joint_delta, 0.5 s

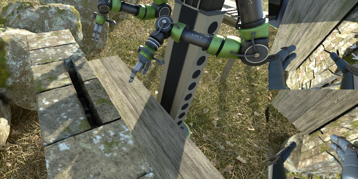R joints 6 -24 131 -43 -104 -72, 324 -333 928, 28 -13 -95, 49 87 2, 93, tips 0 -56 145, 12 55 147, -12 54 147. L joints -53 -38 135 -48 -80 -89, 282 116 917, 26 -13 -96, 83 53 15, 93, tips 0 56 145, 12 -55 147, -12 -54 147. Torso joints 693. Base. Camera 620 675 1389, -38 -65 -65, -88 46 5

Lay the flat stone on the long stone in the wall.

done
